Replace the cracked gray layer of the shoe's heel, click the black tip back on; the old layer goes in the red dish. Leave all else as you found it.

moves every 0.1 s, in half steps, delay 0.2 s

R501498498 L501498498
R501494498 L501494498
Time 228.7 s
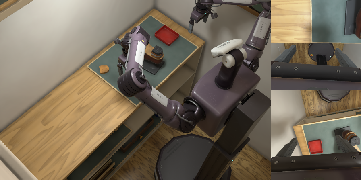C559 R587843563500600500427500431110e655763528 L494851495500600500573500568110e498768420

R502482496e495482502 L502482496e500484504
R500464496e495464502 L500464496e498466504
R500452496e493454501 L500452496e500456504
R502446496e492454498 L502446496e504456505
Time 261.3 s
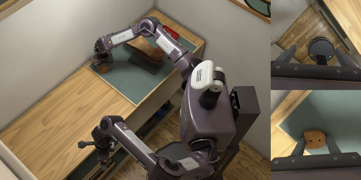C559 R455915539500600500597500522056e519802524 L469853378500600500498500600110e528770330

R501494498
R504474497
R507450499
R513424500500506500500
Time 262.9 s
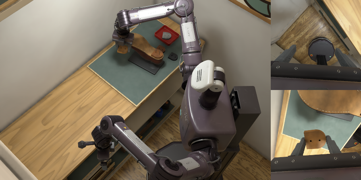C559 R490869541499600501595501470056e564779536 L469853378500600500498500600110e528771330

R608502505499528497500e589492490
R606502504498526499500e588494483
R605502506500522500500e590500480
R598502507501512498500e581502475
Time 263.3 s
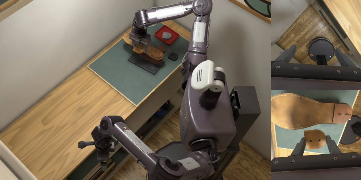C559 R516870543500600500585500448056e585777533 L469853378500600500498500600110e527771331

R588502504501504498500e567496467
R569502502e549494471
R546500502e534504486
R522500500e517508498
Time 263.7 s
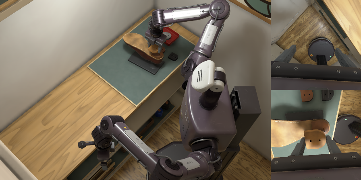C559 R533870544500600501583500445056e602777526 L469853377500600500498500600110e527771331

L501500498
hold
hold
hold
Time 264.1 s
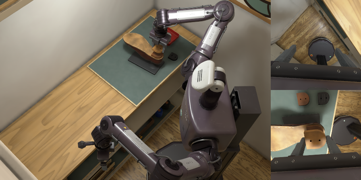C559 R535871545501600500584500445056e604778526 L468853378500600500498500600110e527771331

R501502498
R501506498
R501510498
R501510498
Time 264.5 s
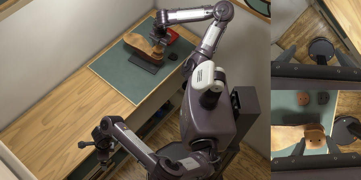C559 R535872545500600501584500445056e604778526 L469853377500600500498500600110e527771331

R501510498
R503508499
R503508499
R501508498501500503500
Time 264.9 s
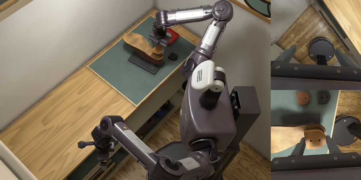C559 R534874545501600501584500445056e603779527 L468853377500600500498500600110e527771331

R502510496
R504508497
R503508499
R501510498
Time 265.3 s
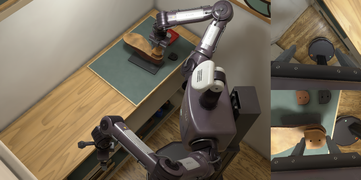C559 R534877545499600501584501445056e603780527 L469853377500600500498500600110e527771331

R502510496
R504508497
R503508499
R503508499
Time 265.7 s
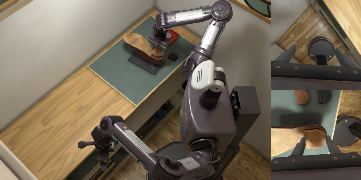C559 R534879545499600501584501445056e603780528 L468853377500600500498500600110e527771331

R503508499
R502506496
R502502496
hold
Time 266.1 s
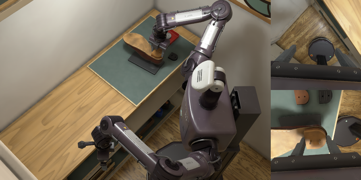C559 R534881545500600501584501445056e602781529 L469853377500600500498500600110e527771331

hold
hold
R503500499500500500513
hold
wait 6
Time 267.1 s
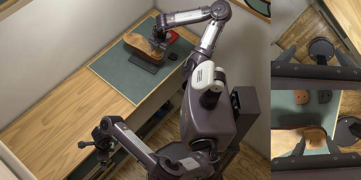C559 R534881545500600501584500445058e602781529 L469853377500600500498500600110e527771331

R501494498
R503478499
R504460505
R509446525
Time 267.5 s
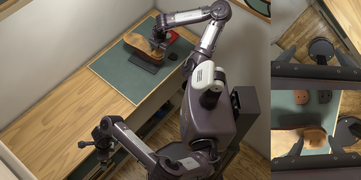C559 R534879545500600501584501445069e602780529 L468853378500600500498500600110e527771331

R515440549
R520456569
R523482585
R525516586
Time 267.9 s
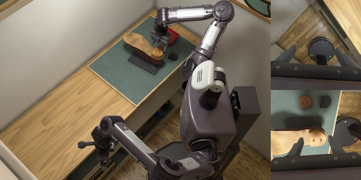C559 R537868555499600501584501445069e603777525 L469853377500600500498500600110e527771331

R523542577
R518564561500500500500
R512578542500500500503
R508588527
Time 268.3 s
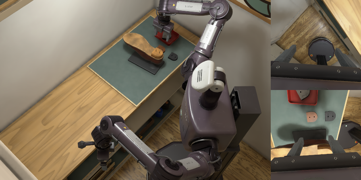C559 R541874571500600500584500445069e598779530 L468853378500600500498500600110e527771331

R507592517
R505586512
R504576509
R504558505
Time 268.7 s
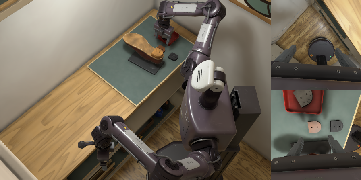C559 R543896577500600500584500445072e594787537 L469853377500600500498500600110e527771331

R504538502
R504518497
R501504498
hold
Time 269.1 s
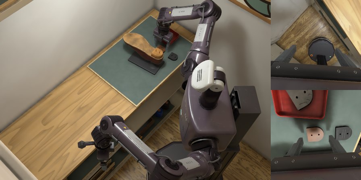C559 R543906578500600500584500445072e591791540 L469853378500600500498500600110e527771331

hold
R504516497
R504534497
R501536498
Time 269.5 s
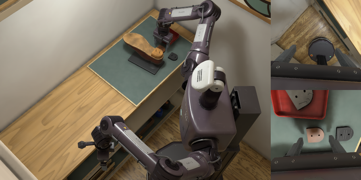C559 R543908578500600500584500445072e591792540 L469853377500600500498500600110e527771331

R500530500500500500472
R501518498
hold
hold
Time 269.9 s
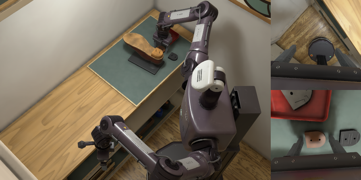C559 R543915578500600500584500445071e588796542 L468853378500600500498500600110e527771331

hold
R501498498
hold
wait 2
R502474496
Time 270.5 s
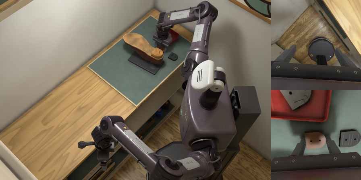C559 R543915578500600500584500445055e588796542 L468853377500600500498500600110e527771331

R502446496
R502416492
R499398488
R499390484
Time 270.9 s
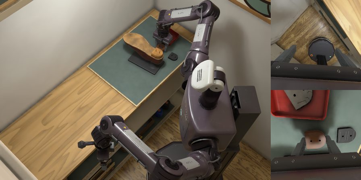C559 R543901577500600500584500445055e592790539 L469853378500600500498500600110e527771331

R497392480
R495396470e523466469
R492404455
R484426431
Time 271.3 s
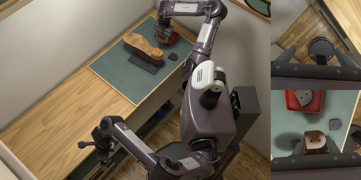C559 R542881573500600500584500445055e598781531 L469853377500600500498500600110e527771331

R479452412
R480478406
R480496410
R484504431
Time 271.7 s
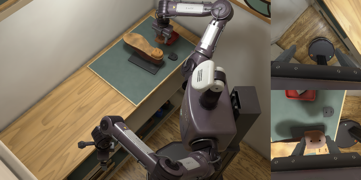C559 R537869556500600500584500445055e603777526 L469853377500600500498500600110e527771331

R489506451
R495502475
R500500491
hold
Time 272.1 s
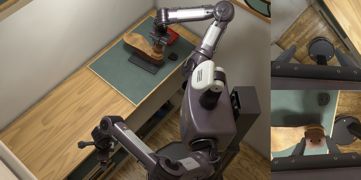C559 R535870545500600500584500445055e604778526 L468853377500600500498500600110e527771331

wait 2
R501502498
R501508498501500503500
R501510498
R501508498
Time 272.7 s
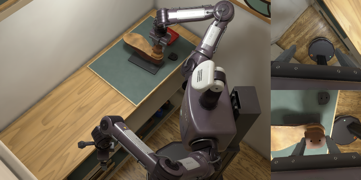C559 R534871545499600500584500445055e604779526 L468853377500600500498500600110e527771331

R503508499
R503510499
R502510496
R502508496
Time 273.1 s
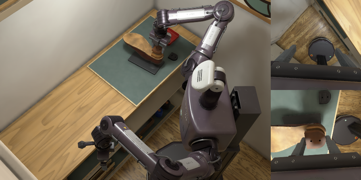C559 R534873545499600500584501445055e604780527 L469853377500600500498500600110e527771331

R501508498
R503508499
R503508499
R503506499
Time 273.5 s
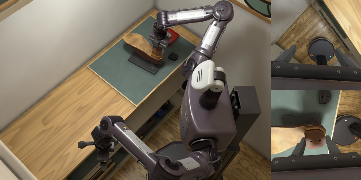C559 R534876545499600500584501445055e604780528 L469853377500600500498500600110e527771331

R501506498
R501506498
hold
R504500497
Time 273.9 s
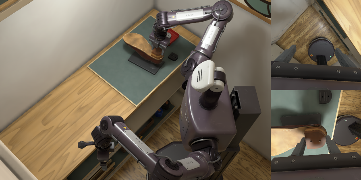C559 R534878545499600500584501445055e603781528 L469853377500600500498500600110e527771331

hold
hold
R503500499500500500513
hold
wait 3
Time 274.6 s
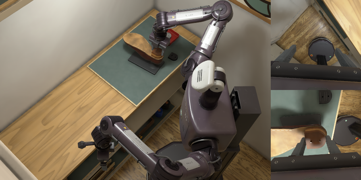C559 R534878545499600500584501445055e603781528 L469853377500600500498500600110e527771331

R502498496
R504490497
R508468502
R523452512
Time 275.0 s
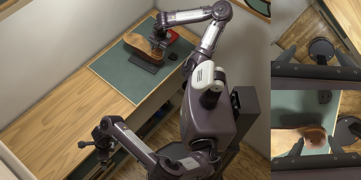C559 R534878545499600500584501445068e603781528 L469853378500600500498500600110e527771331

R551450531e537498472
R575466546e545506470
R585494554e537504472
R581526552e528514485
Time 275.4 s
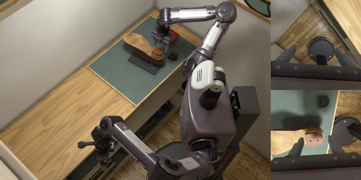C559 R544869552499600500584501445068e611780522 L469853377500600500498500600110e527771331

R565558543501500498500e518524505
R547582531501500498503
R531596519
R522600509
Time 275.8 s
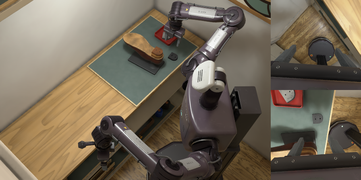C559 R558877561499600500584500445068e616784521 L469853377500600500498500600110e527771331

R515596506
R512582504
R508558502
R504536500
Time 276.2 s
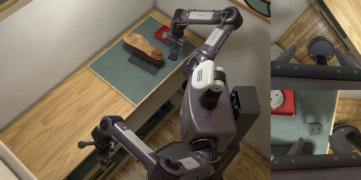C559 R562901564500600500584500445071e613790528 L469853377500600500498500600110e527771331

R503514499
R501502498
hold
hold
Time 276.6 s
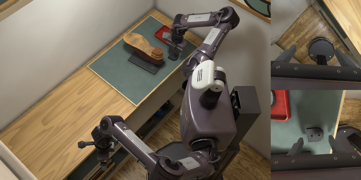C559 R562906564500600500584500445071e612792530 L469853377500600500498500600110e527771331

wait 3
R501498498
hold
hold
R503516499
R503534499
R501536498
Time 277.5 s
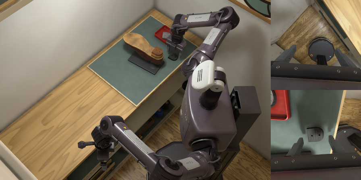C559 R562907564500600500584500445071e612793530 L469853377500600500498500600110e527771331

R501530498500502500460e493520514
R503518499501502498460
R502506496500500500460
hold
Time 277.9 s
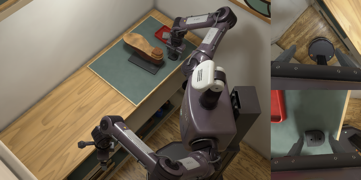C559 R562914564500600500583500444071e610796533 L468853378500600500498500600110e527771331

R503498499500500500460
R503498499500500500490
R501498498500500500490
R501498498502500501490
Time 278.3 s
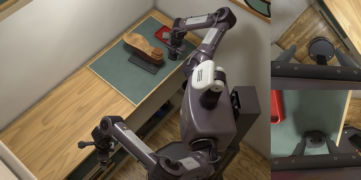C559 R562915564500600500583500445054e610796533 L469853377500600500498500600110e527771331

hold
R503498499500500500500
hold
R501498498
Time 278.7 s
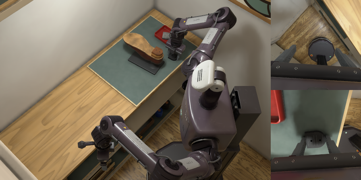C559 R562915564500600500583500445054e610796533 L469853377500600500498500600110e527771331

hold
hold
hold
R502474496
R502446496
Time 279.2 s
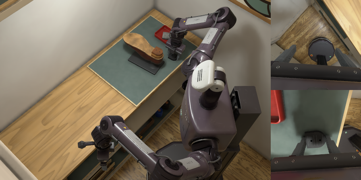C559 R562915564500600500583500445054e610796533 L469853377500600500498500600110e527771331

R498418495
R495398493
R491390491e518468466
R488392489
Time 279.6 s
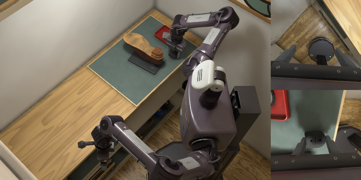C559 R561901563500600500583500445054e614789527 L469853377500600500498500600110e527771331

R477396483
R466404475
R444426459
R426452447
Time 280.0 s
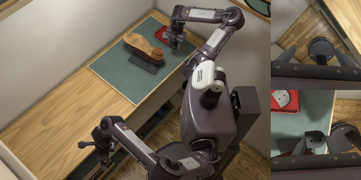C559 R556876560500600501583500445054e616782520 L469853377500600500498500600110e527771331

R421480445
R426498447
R443504459
R461504471e469502520
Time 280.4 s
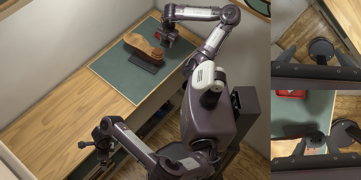C559 R541870550500600500583500445054e608783526 L468853377500600500498500600110e527771331

R482500484e482496509
hold
hold
hold
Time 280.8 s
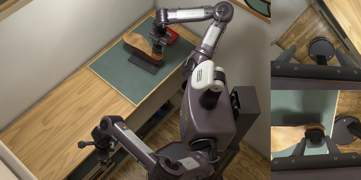C559 R534871545500600500583500445054e605783529 L469853377500600500498500600110e527771331

R503500499
hold
R502502496
R502506496502500501500
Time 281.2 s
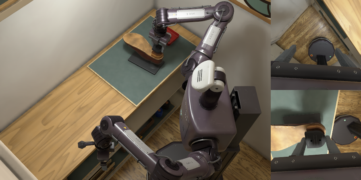C559 R534871545500600500583500445054e605783529 L469853377500600500498500600110e527771331

R503512499
R503514499
R501514498
R502512496
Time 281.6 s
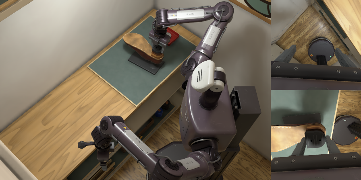C559 R534873545500600501583500445054e605783529 L469853377500600500498500600110e527771331

R504512497
R503512499
R503516499
R501522498
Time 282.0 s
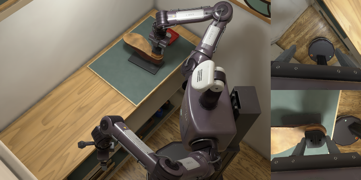C559 R534875545499600501583501444054e604784530 L469853377500600500498500600110e527771331

R501524498
hold
hold
hold
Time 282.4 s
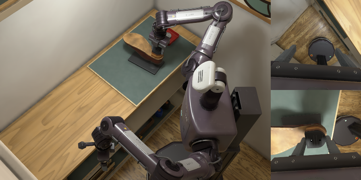C559 R534875545500600501583501444054e603784530 L469853377500600500498500600110e527771331

R502518496
R502512496
R502506496
R502500496
R501496498
